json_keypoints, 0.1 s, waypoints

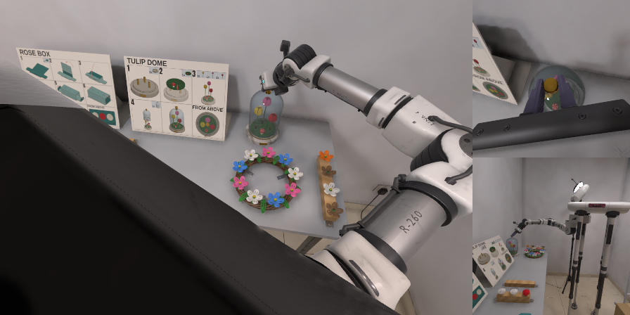R 828 308 228, 44 52 -73, 77 -64 1, 23. Base. Head 34 52. Camera 233 43 635, 51 35 -78, 56 -83 0
{"arm": {"points": [774.4, 245.2, 315.0, 811.1, 321.6, 227.4, 844.2, 294.1, 227.8]}, "base": [0.0, 0.0, 0.000], "head": [0.599, 0.901]}

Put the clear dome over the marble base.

{"arm": {"points": [774.9, 245.4, 311.4, 813.3, 319.7, 223.4, 842.0, 295.9, 223.7]}, "base": [-0.3, 0.0, -0.001], "head": [0.587, 0.899]}
